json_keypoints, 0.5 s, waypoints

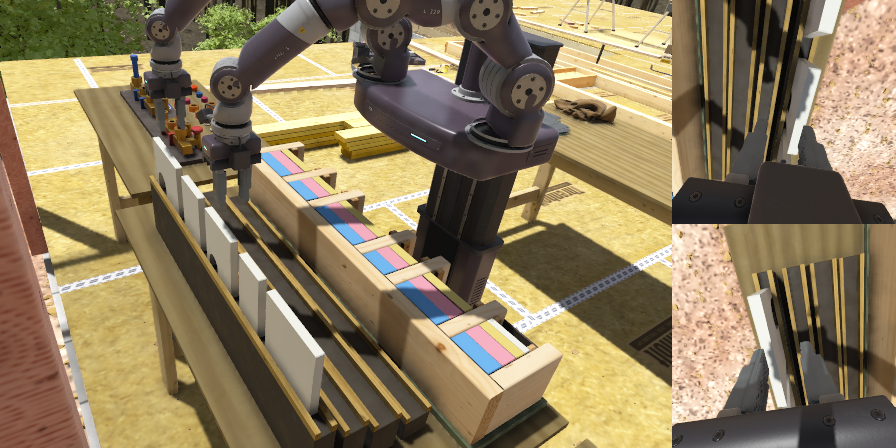R 507 -404 353, 0 -1 -100, -100 1 0, 36. L 509 -35 351, 1 0 -100, 100 -1 1, 36. Base. Camera 827 727 841, -50 -67 -55, -83 54 10
{"right": {"points": [507.2, -403.2, 473.0, 535.1, -404.5, 352.9, 479.1, -403.9, 353.0]}, "left": {"points": [508.3, -34.2, 470.8, 537.1, -34.7, 351.0, 481.2, -34.3, 350.6]}, "base": [0.0, 0.0, 0.000]}

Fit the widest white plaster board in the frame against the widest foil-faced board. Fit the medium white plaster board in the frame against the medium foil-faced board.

{"right": {"points": [509.7, -408.3, 470.0, 537.5, -409.1, 349.9, 481.5, -408.7, 350.0]}, "left": {"points": [511.5, -39.5, 469.4, 539.4, -39.1, 349.4, 483.4, -39.3, 349.4]}}
